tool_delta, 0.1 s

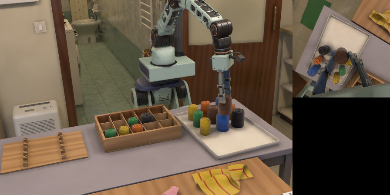R 297 612 1440, 7 100 -4, -48 0 -88, 56. Base. Camera 801, -2 39 92, 100 5 0

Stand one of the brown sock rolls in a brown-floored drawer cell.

R453526495500499500496 B500500500
